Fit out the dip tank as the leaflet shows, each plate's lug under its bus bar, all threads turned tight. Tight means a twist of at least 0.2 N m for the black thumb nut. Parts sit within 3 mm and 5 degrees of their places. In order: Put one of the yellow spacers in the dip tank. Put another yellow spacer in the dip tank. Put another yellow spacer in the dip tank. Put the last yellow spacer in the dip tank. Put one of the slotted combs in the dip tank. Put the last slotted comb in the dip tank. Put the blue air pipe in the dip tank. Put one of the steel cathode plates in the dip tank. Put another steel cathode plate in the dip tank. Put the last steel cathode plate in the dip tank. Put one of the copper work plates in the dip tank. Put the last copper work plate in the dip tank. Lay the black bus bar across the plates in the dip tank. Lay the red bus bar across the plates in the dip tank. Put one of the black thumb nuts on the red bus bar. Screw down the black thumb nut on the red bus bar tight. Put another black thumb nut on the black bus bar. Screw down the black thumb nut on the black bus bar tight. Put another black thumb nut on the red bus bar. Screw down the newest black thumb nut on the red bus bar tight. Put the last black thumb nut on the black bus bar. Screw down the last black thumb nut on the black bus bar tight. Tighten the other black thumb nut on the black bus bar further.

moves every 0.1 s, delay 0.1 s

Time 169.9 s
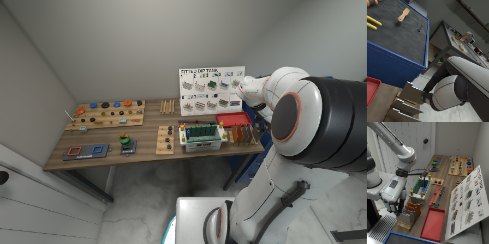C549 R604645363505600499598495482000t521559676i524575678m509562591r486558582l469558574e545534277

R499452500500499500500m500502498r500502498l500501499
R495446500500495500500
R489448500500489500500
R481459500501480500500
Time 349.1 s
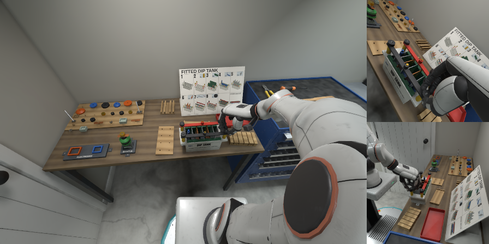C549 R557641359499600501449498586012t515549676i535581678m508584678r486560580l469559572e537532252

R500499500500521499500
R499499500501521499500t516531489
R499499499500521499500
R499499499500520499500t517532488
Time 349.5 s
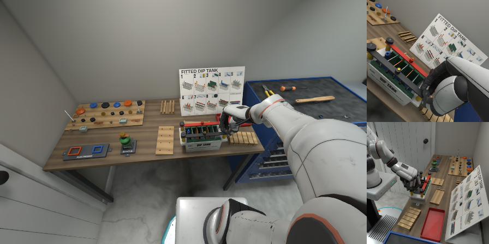C549 R556641359499600501479498598012t515549676i535581678m508584678r486561579l469560572e533534242

R499499499500519499500
R499499499500518500500
R499499499500517500500
R500499500500515499500t519532488i495484494
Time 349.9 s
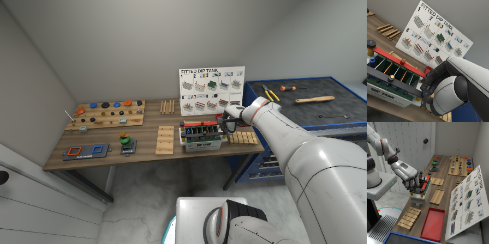C549 R556641359499600502506498600012t515549676i535581678m508584678r486561579l469560572e533536235

R500499500500510499500
hold
R500499500499501500500
Rt521532488i496483493
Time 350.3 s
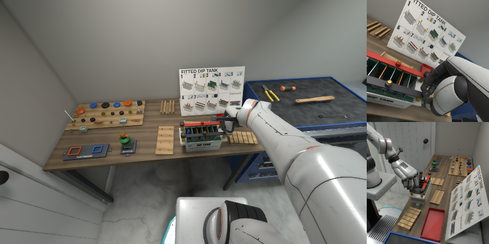C549 R556641359500600502517498599013t515549676i534582678m508584678r486561579l469560572e535536232

hold
R500499499499502500500
R500499499499507500500
R499500499499513500500t522533487i495483493m500482492
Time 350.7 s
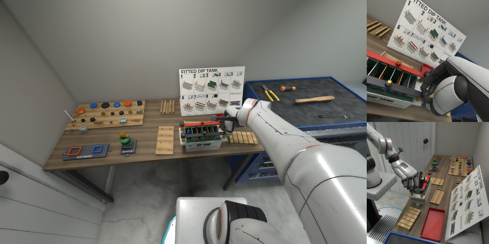C549 R556641359500600502518498598013t516549676i535581678m508584678r486561579l469560572e535536232

R499500499499516500500
R500500499499518500500t511531488m500481491
R501500497499518500500t488515493i498489495m500483492
R500500495499517499500t487507497i498488495m500484492
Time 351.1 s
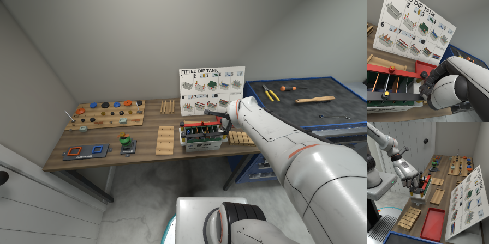C549 R556641359500600502540498592000t539571668i532579677m508583678r486561579l469560572e538536231

R500500495499513499500
Rt488507498i498486495m499483492
hold
hold
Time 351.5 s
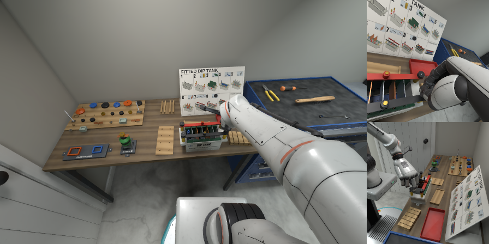C549 R556641360500600503552498585000t537571668i532582678m509584679r486561579l469560572e540536233

Rt490507498i498484494m499482492
Rt489502499i499487495m500486493r500499502l501499502
Rt490485505i500499498m500497497l502497504
Rt487471508i501510500m500507499r500497507l501498506
Rt487468508i501511500m500510499r500497512l501497510
Rt485467508i501510501m500510500
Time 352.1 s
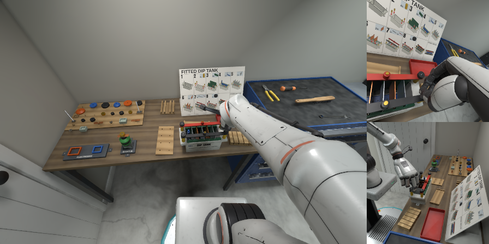C549 R556640360500600503553498585004t534562671i533587678m509588678r486559584l469557577e540536233

Rt486477503m500505500
Rt495494501m500501500r500500503l500500502
Rt500502500m500499500
R501495500r500500501
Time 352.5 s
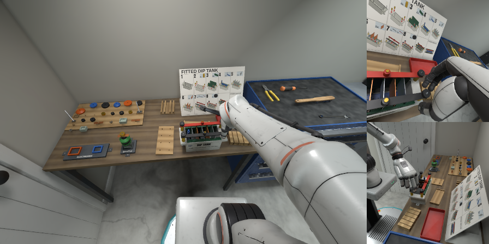C549 R556641359501600502553498585039t519534677i534594678m509595678r486557593l469555584e540536233

R501487500t502502500i500501500m500501500
R501479500t501495500i500507500m500507500
R501472500t500488500i500512500m500512500
R505465501i500511500m500511500
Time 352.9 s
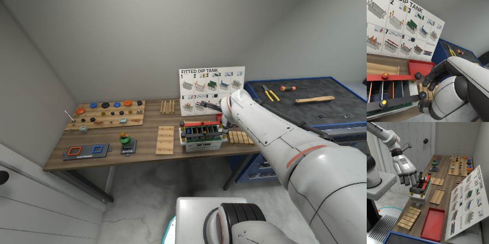C549 R556634359501600502553498585042t521535677i534598678m509599678r486557594l469555584e540537230

R509458501
R513459501499500501500
R515462501498500501500
R514472501
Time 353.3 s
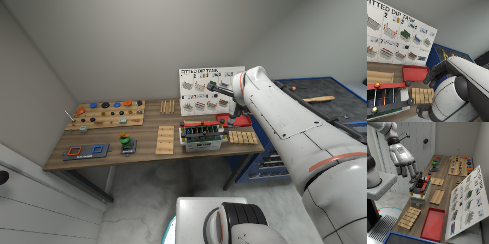C549 R560617359500600501553499585060t521526677i534607678m509607678r486557594l469555584e538538226

R511481501
R506491500
hold
hold
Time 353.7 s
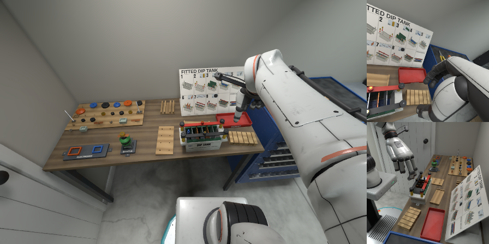C549 R564610359500600500553500585060t521526677i534607678m509607678r486557594l469555584e536538227

R500500500
hold
R500499500500499500500t500506500i500495500m500496500
R497499501498495501500t500507500i500489500m500491500
R493500501497490502500t500507500i500493500m500488500
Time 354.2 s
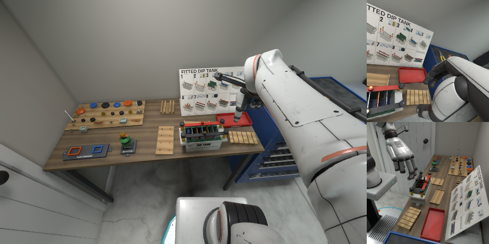C549 R564610359500600500552500585058t521527677i534606678m509607678r486557594l469555584e536538227

R487503502495483502500t500505500i500493500m500495500
R482505502494475503500t500504500m500496500
R477507502493469502500t500504500
R474508501495467502500t500504499i500497499m500497499r500500499
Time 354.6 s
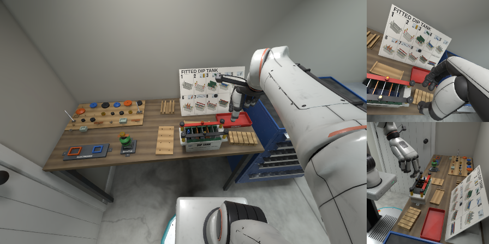C549 R557612359498600490523510597040t521535677i534596678m509597678r486557594l469555584e536537231

R472510499497465502500t500502500i500500499m500499500r500500499
R471510498500464501500r500500501
R471510497502464502500i500501500r500500501
R471511496502463503500
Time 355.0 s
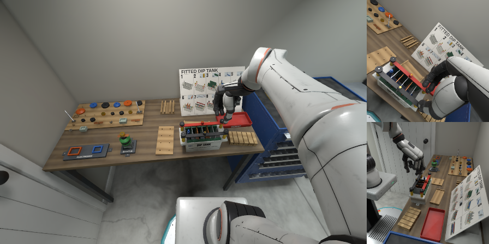C549 R545616359505599487471514595036t521538677i534595677m509595678r486557594l469555584e536535237

R472512496502464503500
R472511496502464504500
R473511495502464504500
R472512496501464504500
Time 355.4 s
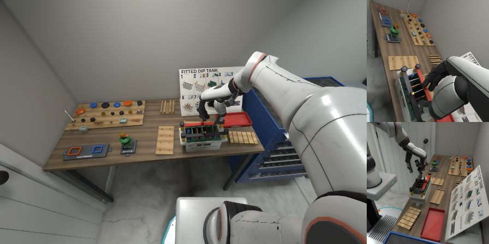C549 R533621358508600494425510565036t521538677i534595678m509595678r486557594l469555584e538533244

R472512496500463504500
R472512496500463504500
R473512496500464504500
R473512496499464504500
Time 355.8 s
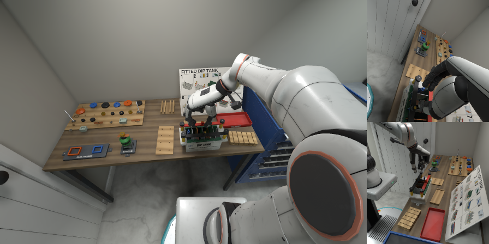C549 R522625357507600499403507522036t521538677i534595678m509595678r486557594l469555584e541532256

R473512496498464504500
R474512496498465504500
R476510497498468503500
R481509497498474502500
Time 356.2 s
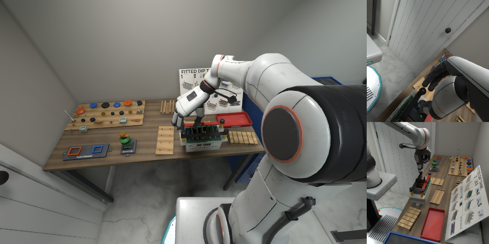C549 R508631355501600501407501463036t521538677i534595678m509595678r486557594l469555585e541533273

R487507497498483502500
R493507498499491502500
R498511499499496501500
R500515499
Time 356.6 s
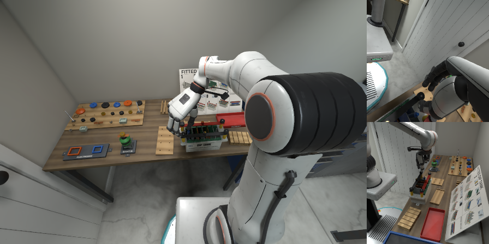C549 R503634355499600499418499443036t521538677i534595678m509595678r486557594l469555584e538535282

R501516499
R501513499
R501507499
hold
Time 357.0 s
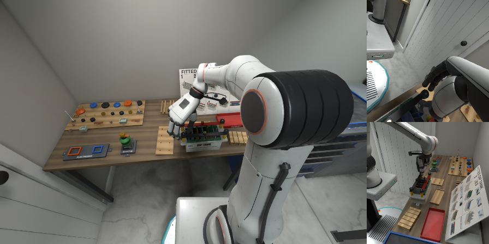C549 R503641355499600498418498442036t521538677i534595678m509595678r486557594l469555585e538536286

R501499499
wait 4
R501499499
hold
hold
hold
R501500499t500503500i500499500m500497500
Rt500506500i500496500m500495500
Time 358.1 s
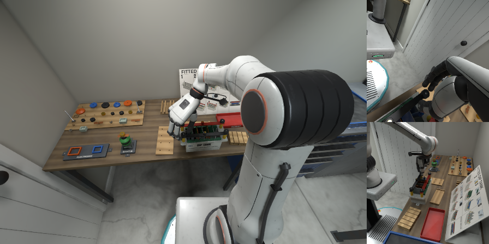C549 R503641355499600499418498442036t521538677i534595678m509595678r486557594l469555585e538536286

Rm500495500
Rt500505500i500496500m500495500
Rt500505500i500496500m500495500
Ri500496500m500495500
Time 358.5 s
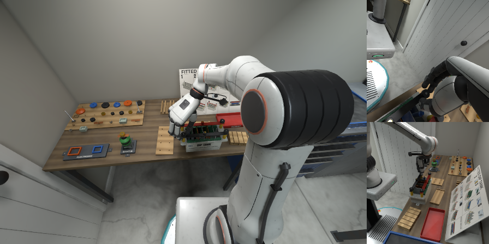C549 R503641355499600499418498442024t521544677i534591678m509589678r486557594l469555585e538536286

Rt500505500i500496500m500495500
Rt500500499i500496501m500500499
Ri500496500m500500499
Rt500507498i499498499m500496498r500500499
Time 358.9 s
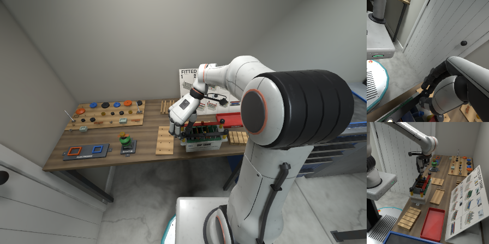C549 R503641355499600499418498442019t521546677i534586679m509587678r486557594l469555585e538536286

Rt501519495i498494497m499490497r500500496l501501497
Rt502526492i498491496m499487495l501501496
R500499499501502500500m499488496r500500496
R500499499501508500500t502523493i499490497r500500496l501501496
R500499499500515500500t503525492i498490497m500488495r500500496
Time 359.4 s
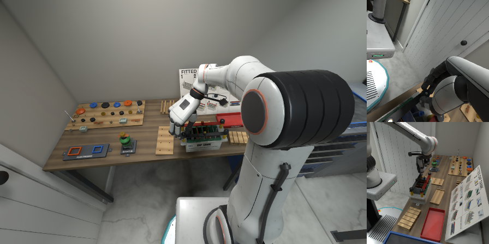C549 R503641355499600499418498442016t521548676i533586677m509585678r486557591l470556581e538536285

R500499499500519500500t504528490i498489496m500487494r500501496l501501497
R501499499500519501500t506531489i497488496m499485493r500501496l500501497
R501499499500520501500t509533488i497487496m499484493r500501496l500501497
R500499499500520500500t512532488m499483492r500501496l500501497
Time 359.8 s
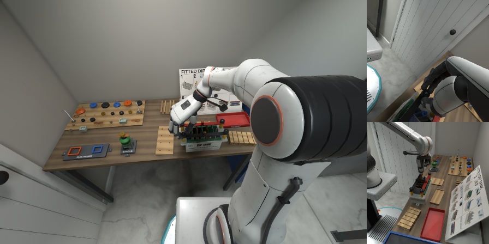C549 R503641355499600499406499465015t515548676i534584677m509586678r486558585l470558577e539534279

R500498499500520500500r499501496l500501497
R501498499500520500500t516532488i497488495r499501497
R501498499501520500500t519531488r499502498l500501498
R501498499501520500500t522531489i497488495m498483492
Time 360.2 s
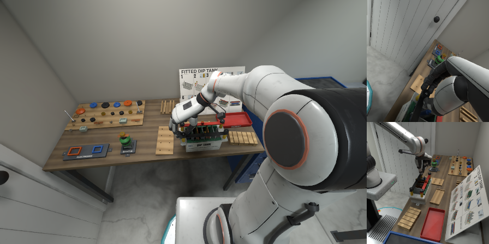C549 R503641355499600499401499490013t510550675i534583677m510585678r486558581l469559573e540533270

R501498499500520500500
R501498497500519500500t524529490i497485495r500502499
R501498495500512500500t525528490i497483494m500491496
hold
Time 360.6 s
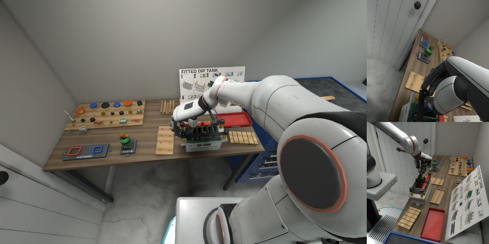C549 R503641355499600501402498521006t510554674i534586678m508578675r486560580l469560572e541532261

Ri496481493m500493497
Rt524527489m499492496
Rt515521493i496485495m499494497
Rt507507498i499495498m500498499
Rt500499500i501500500m501501500
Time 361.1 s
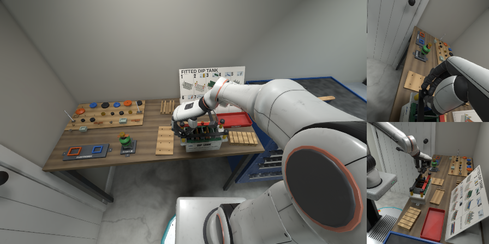C549 R504641355498600501403498525007t512554674i534587678m508579676r486561579l469560572e541532259

Rt501499500i501501500m501501500
Rt502498500i500502500m500501499
Rt502498500i500503500m500502499
Rt504493501i499506500m500506500r500499502l500499502
